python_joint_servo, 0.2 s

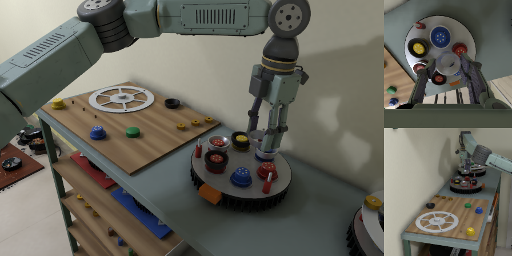R joints -15 112 86 83 68 96 -47, 707 -273 132, 0 1 -100, -39 -92 0, 53. Torso joints 618. Base. Camera 208 -468 433, 68 53 -50, 64 -76 7
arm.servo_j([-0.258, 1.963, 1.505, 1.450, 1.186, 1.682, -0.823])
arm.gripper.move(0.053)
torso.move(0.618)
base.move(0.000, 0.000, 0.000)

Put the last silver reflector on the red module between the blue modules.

arm.servo_j([-0.179, 1.957, 1.532, 1.413, 1.194, 1.663, -0.892])
arm.gripper.move(0.048)
